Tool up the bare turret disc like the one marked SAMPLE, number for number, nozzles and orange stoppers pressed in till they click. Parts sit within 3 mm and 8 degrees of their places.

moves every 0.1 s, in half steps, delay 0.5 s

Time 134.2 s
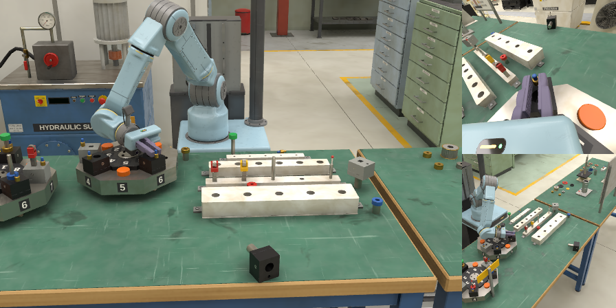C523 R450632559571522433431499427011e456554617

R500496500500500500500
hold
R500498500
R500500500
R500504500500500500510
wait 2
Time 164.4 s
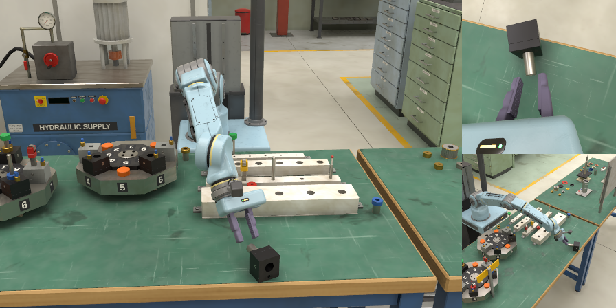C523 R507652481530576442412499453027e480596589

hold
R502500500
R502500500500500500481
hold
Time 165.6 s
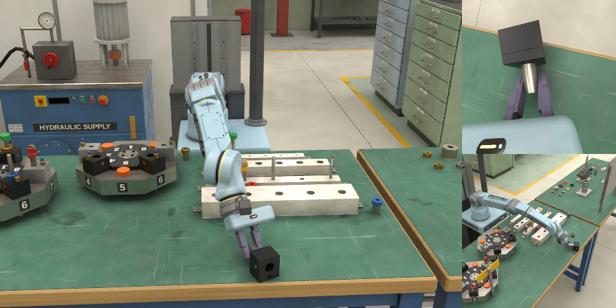C523 R510657478529576442411499455019e483602587

R467460523502482502500
R438470540504470504500e420454514
R412478555506458505500
R403486564506452503500
R401490566504450500500
R396492568504448500500
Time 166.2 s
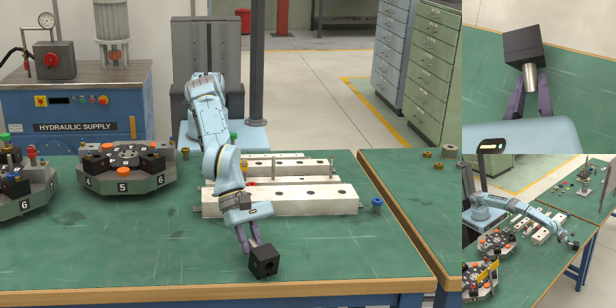C523 R508653480531578445414499449019e480597588

R396492568504446498500
R398492568500448496500
R396490568499448494500
R398490568499450492500
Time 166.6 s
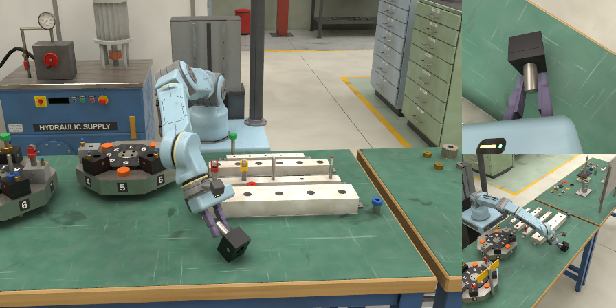C523 R491650492543581459433498426019e463592591

R407494561499454488500
R418496554497460488500
R442510538499472492500
R470522521501484494500
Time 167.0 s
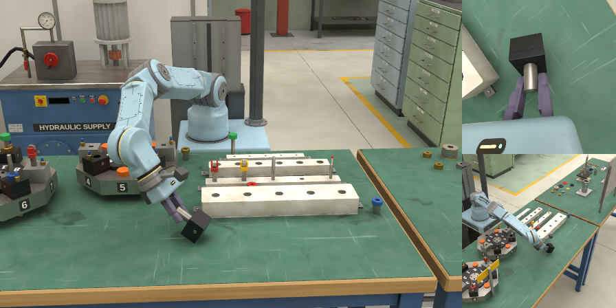C523 R465649508557580483473499404019e441593598

R487530509
R496530504
R502520502500500502500
hold
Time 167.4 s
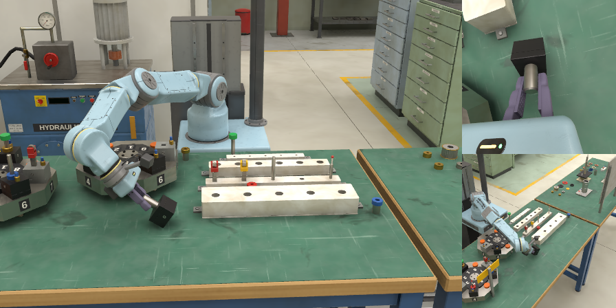C523 R449648519565576499500499400019e434599599

hold
hold
hold
R502506498
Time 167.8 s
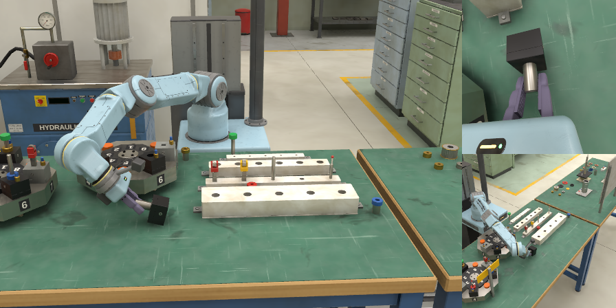C523 R446653521566575502504498400020e432604599

R502512498
R502516500
R502516500
R502512500
R502510500
R502508500
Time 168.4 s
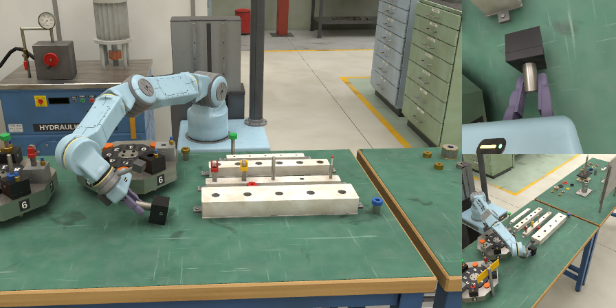C523 R446653521566575502505498400019e432604599

R502508498
R502508498
R502508500
R502512500
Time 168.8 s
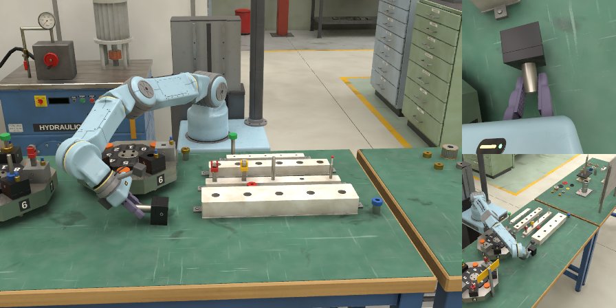C523 R446656521566575502504498400020e432605599

R502514500
R500500500
R502500500
hold
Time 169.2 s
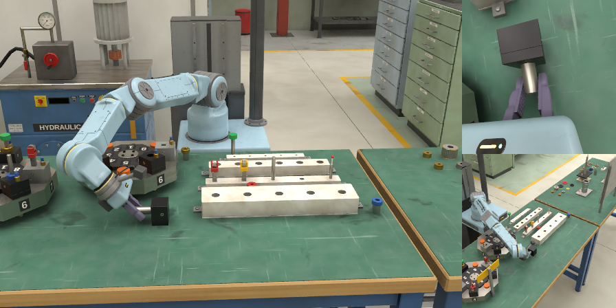C523 R447657521566575502505499400019e432605598

hold
hold
hold
R502500498500500498510
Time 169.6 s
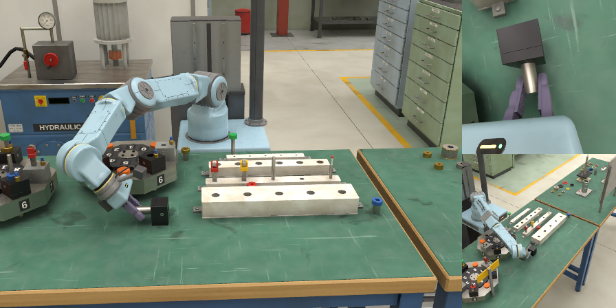C523 R447657521566575502505498400019e432605598

R502500498500500498507
hold
hold
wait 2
R498500498
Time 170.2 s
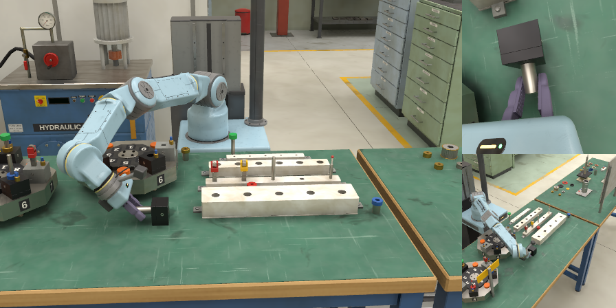C523 R447657521566575502505499400026e432605598

R501498494
R500484496
R500464498
R498448500
R500442500
R500448500
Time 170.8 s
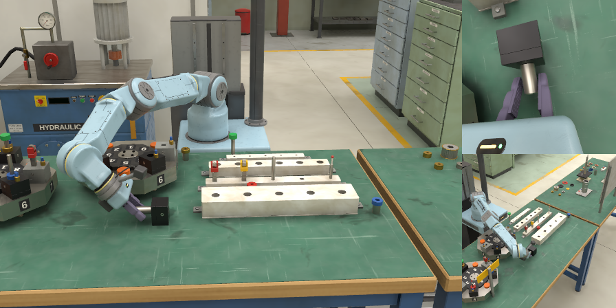C523 R447657521566575502505499400026e433606598

R500458500
R502474500
R500480500
hold
